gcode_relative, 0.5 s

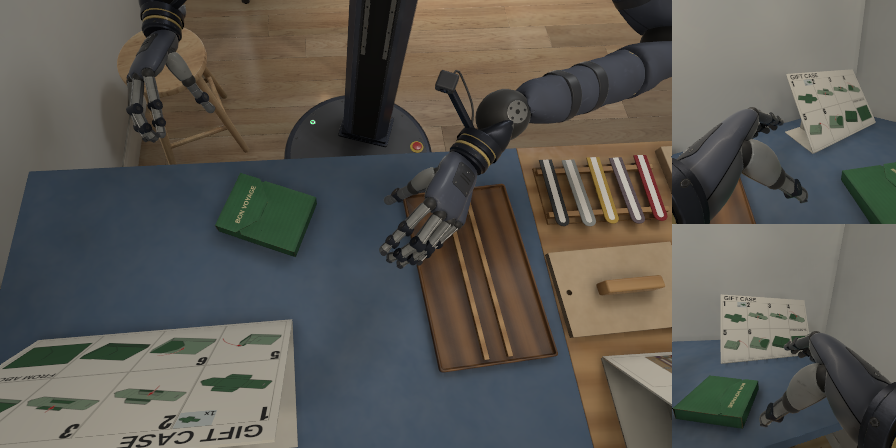R 432 -230 952, 52 53 -67, 85 -24 47, 96, tips 15 -12 123, 21 104 125, 4 107 125, -12 106 122, -28 101 104. L 520 133 951, 44 -60 -67, -88 -12 -47, 96, tips 15 12 123, 21 -106 124, 4 -106 125, -12 -107 121, -27 -101 104. Base. Camera 751 107 1501, -35 -9 -93, -26 96 1

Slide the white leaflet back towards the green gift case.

M2
